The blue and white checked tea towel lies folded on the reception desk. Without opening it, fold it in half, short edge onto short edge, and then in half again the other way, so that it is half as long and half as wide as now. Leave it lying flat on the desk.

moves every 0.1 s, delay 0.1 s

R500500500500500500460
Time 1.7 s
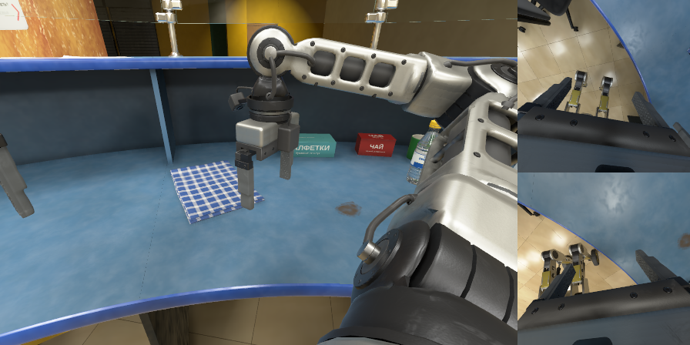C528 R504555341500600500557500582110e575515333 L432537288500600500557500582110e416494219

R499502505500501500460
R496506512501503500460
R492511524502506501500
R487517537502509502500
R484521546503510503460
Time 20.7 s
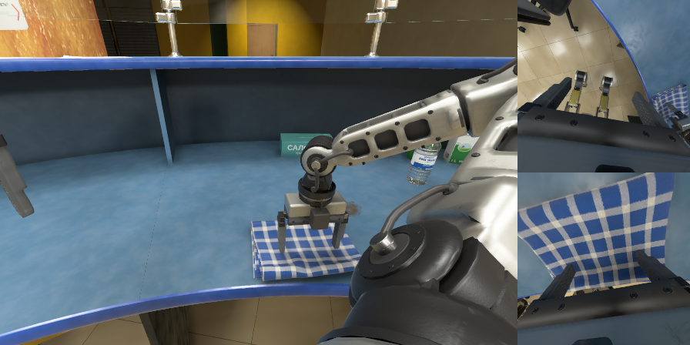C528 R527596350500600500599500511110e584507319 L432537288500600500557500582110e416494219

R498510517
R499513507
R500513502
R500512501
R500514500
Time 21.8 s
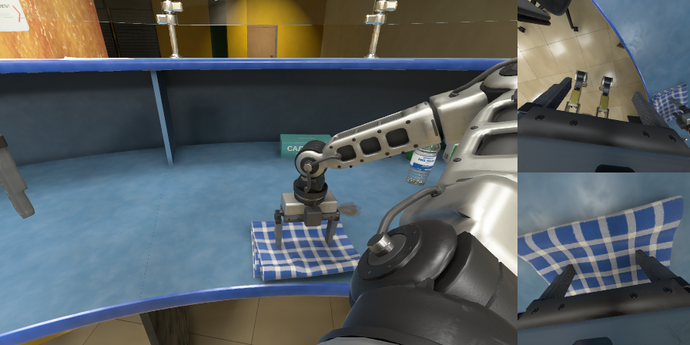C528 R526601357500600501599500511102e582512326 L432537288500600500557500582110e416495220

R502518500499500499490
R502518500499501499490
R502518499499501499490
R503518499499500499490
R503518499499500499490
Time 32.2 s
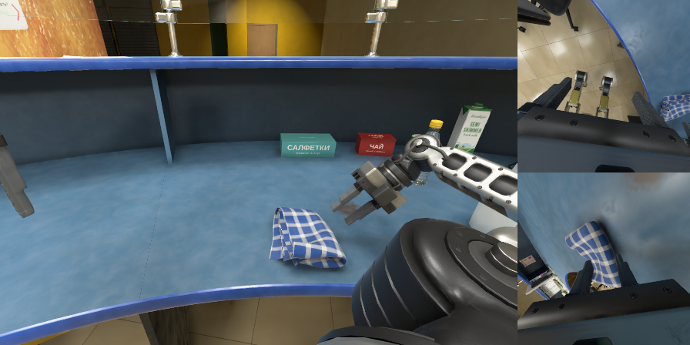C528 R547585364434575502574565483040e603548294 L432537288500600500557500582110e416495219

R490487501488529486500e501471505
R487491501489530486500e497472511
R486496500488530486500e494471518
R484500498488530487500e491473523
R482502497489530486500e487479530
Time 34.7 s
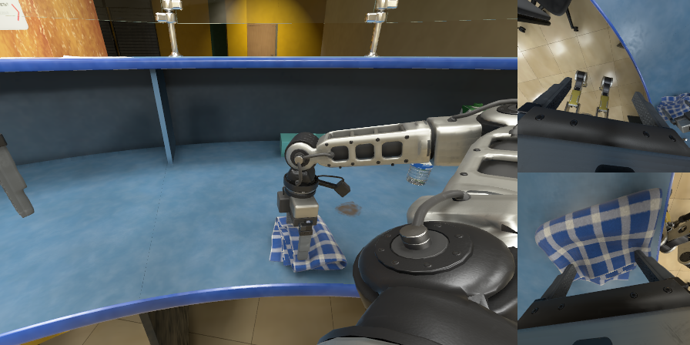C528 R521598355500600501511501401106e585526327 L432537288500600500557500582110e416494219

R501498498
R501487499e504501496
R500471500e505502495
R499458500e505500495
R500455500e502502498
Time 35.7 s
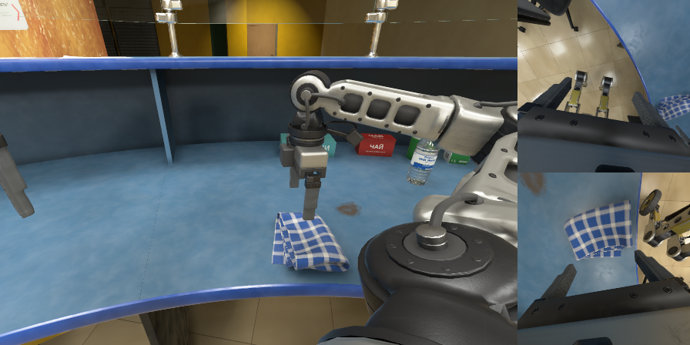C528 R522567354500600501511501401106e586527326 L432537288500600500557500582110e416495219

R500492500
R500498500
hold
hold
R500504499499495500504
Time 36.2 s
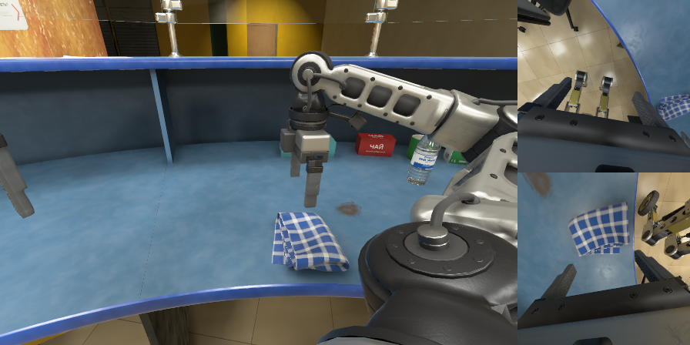C528 R522562354500600501511500401106e585528327 L432537288500600500557500582110e416495219

R501507498499488499500
R503512497498479498500
R503517496497471497500
R504520496497466496500
R504521495497464496500
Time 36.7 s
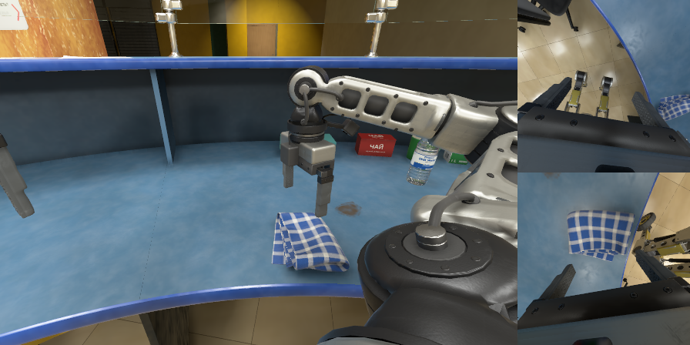C528 R523569353505600498546496411110e586527327 L432537288500600500557500582110e416495219

R504521495497464496500
R504521495497464496500
R504520496497464496500e500503501
R504520496496464496500
R504518496496464496500
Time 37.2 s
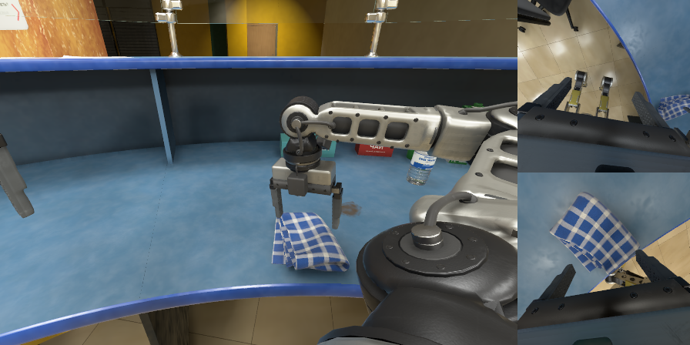C528 R525580350514599499591486462110e585527327 L432537288500600500557500582110e416494219

R504516497497465497500
R503518498498474498500
R502522498498484498500
R501524498499492499500
R501523499
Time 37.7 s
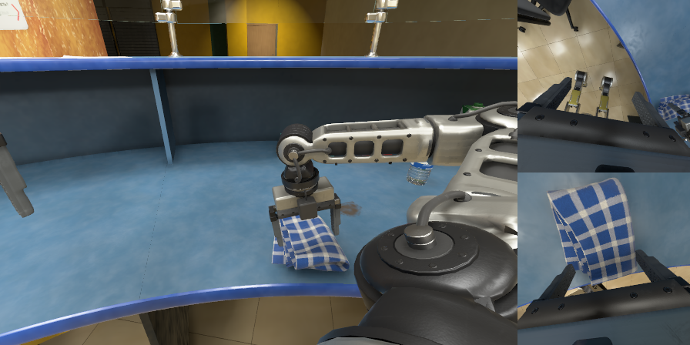C528 R527591349519598502598481510110e585527327 L432537288500600500557500582110e416494219

R500517500
R500511500
R500507500
R500506500
R500505500
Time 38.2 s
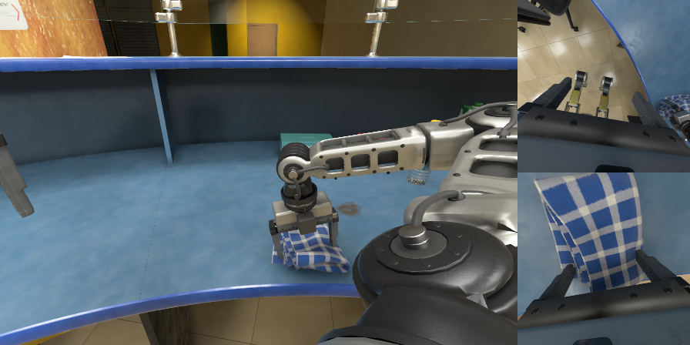C528 R527598349519598502598481510109e584527329 L432537288500600500557500582110e416495219

hold
hold
R501505500500500499476
R503505500
R505504500
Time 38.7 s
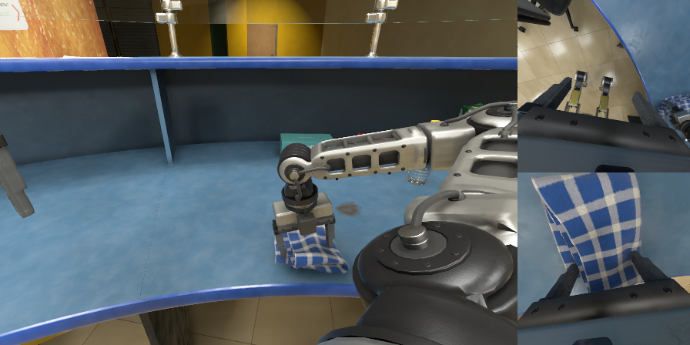C528 R527599349518598503598482511086e584527328 L432537288500600500557500582110e416495219

R507504500
R507504500
R506504500
R505505500
hold
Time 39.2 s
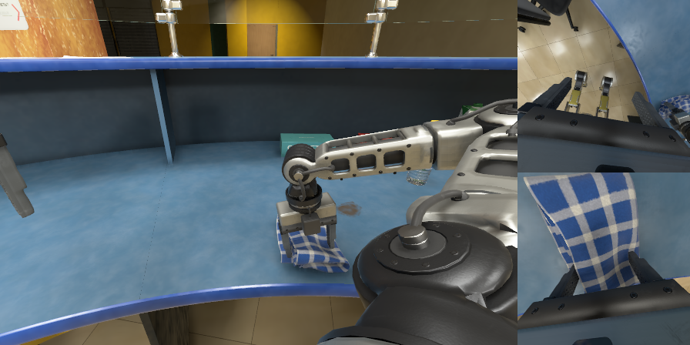C528 R529599349518598503598482511085e585526327 L432537288500600500557500582110e416495219

hold
hold
R503501499
R502495499
R498486499
R496476500e501504500
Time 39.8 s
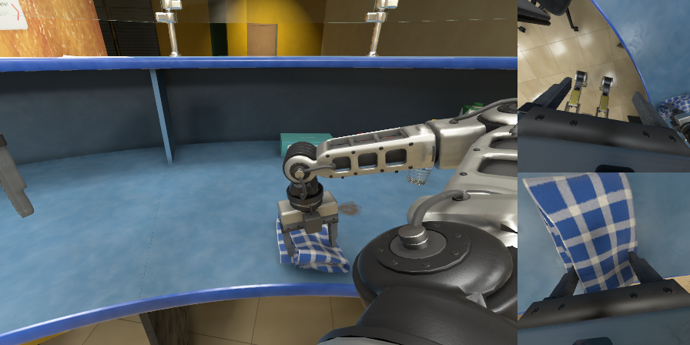C528 R529597349519598502598481511085e585525326 L432537288500600500557500582110e416494219

R495469500500500501500e503504498
R496466500499500503500
R497464499499500506500
R498464500499500509500
R499466500499500509500
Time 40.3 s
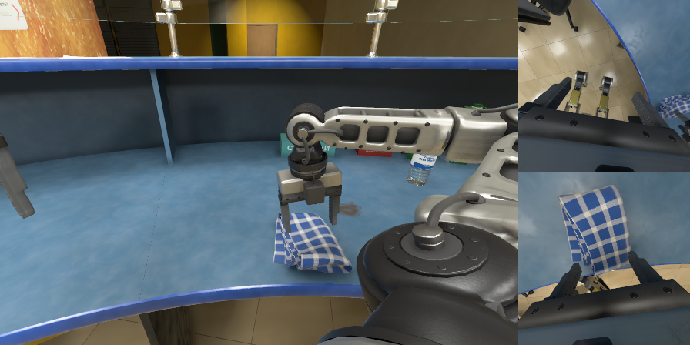C528 R527580349512599502599488511085e588526324 L432537288500600500557500582110e416495219

R499468500499500508500
R499476500499500506500
R500486500499500503500
R500494500500500501500
hold
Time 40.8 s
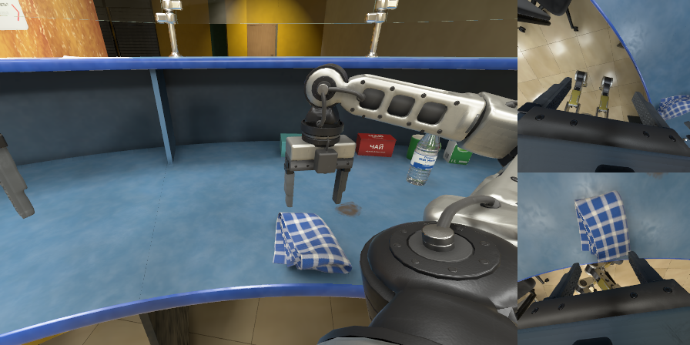C528 R527566349501600500599499511085e591526320 L432537288500600500557500582110e416495219

R500500500
hold
R500501500500501500464
R501503501500505500500
R503505502500511500500
R506509504500520500500e505501494
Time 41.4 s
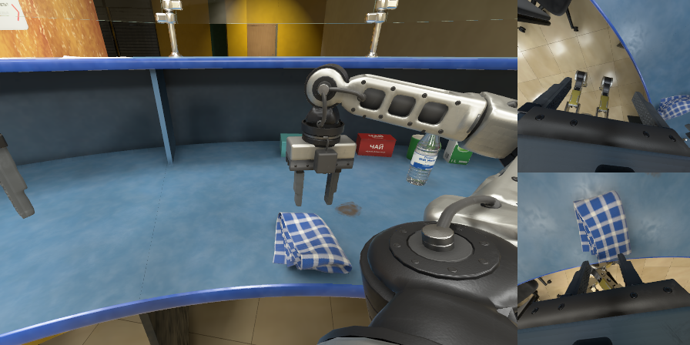C528 R527567349501600500600499506049e591526319 L432537288500600500557500582110e416495219

R508513506500527500500
R510516507500531500500
R510516506500533500500
R510516506501534500500
R510516507501534500500
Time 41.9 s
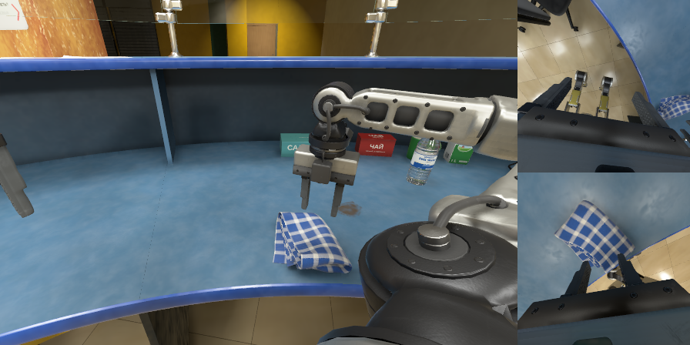C528 R532575352501600500588499452049e593524316 L432537288500600500557500582110e416494219

R510516507500534500500
R510516506500534500500e502498496
R510515506500534500500e503501496
R509514506501533500500e502498496
R507514505501530500500
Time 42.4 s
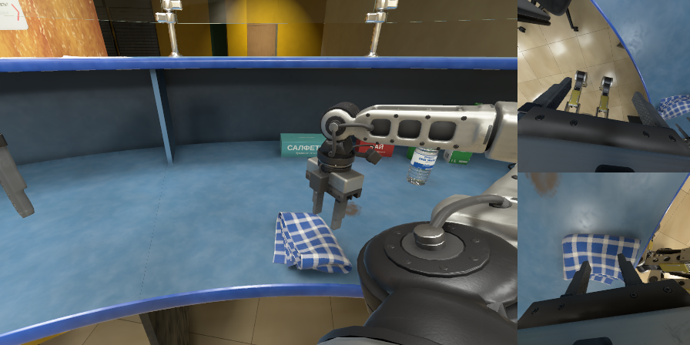C528 R538584356501600500534500406049e594521313 L432537288500600500557500582110e416495219

R506514504500525500500
R504519503500515500500
R501523502
R500519501
R499512500
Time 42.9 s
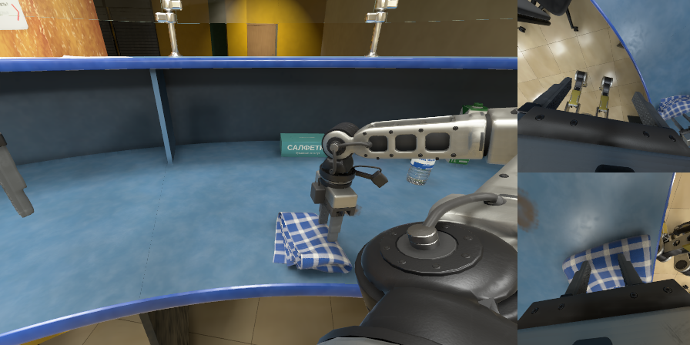C528 R539594358501600500511500401049e594521313 L432537288500600500557500582110e416494219

R495507499
R492504499
R489502499
R488501499
R487501498
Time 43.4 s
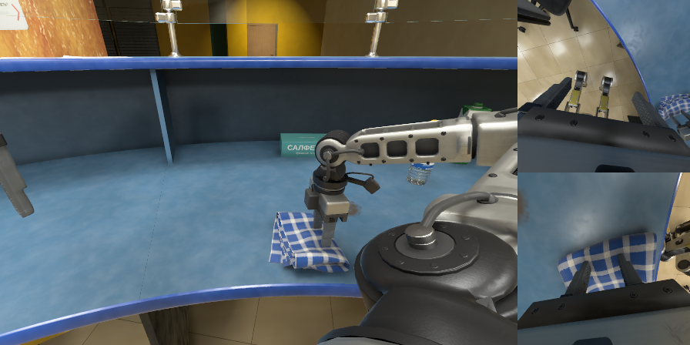C528 R536596358501600500511500401049e592522316 L432537288500600500557500582110e416494219

R487501498
R489501499
R492501500
hold
hold
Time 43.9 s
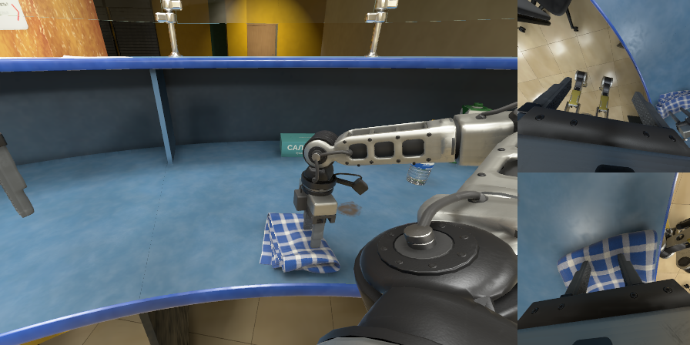C528 R530596357501600500511500401049e590523321 L432537288500600500557500582110e416494219

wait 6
R499500501
R498500505
R497500509
R495498513
R492494515
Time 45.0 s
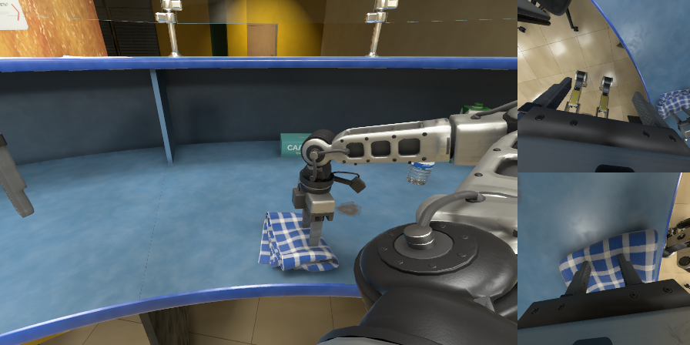C528 R530596359501600500511500401049e589524322 L432537288500600500557500582110e416494219

R489489510
R488483503
R488480500
R487481499
R488482500
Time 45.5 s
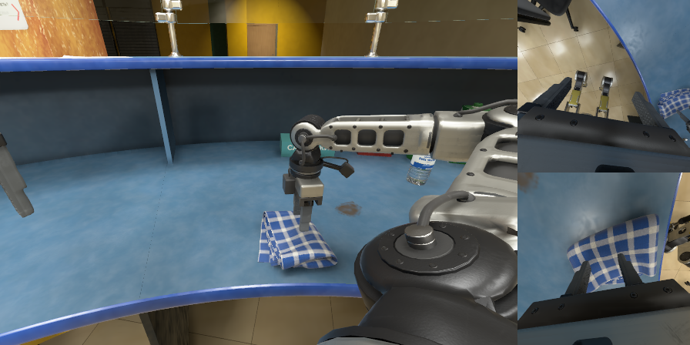C528 R524589363500600500511500401049e586526327 L432537288500600500557500582110e416494219

R489483500
R492487499
R494493499
R497497500
hold
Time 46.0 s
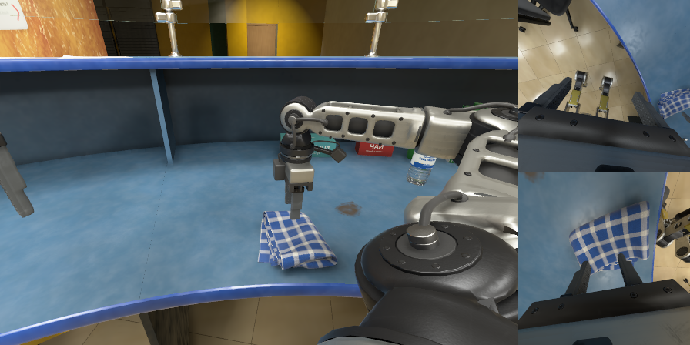C528 R518581362500600500511500401049e583529330 L432537288500600500557500582110e416494219

hold
R500501496501500500490e503503498
R499502491502500500500
R497503483503500501500
R496504477504500501500
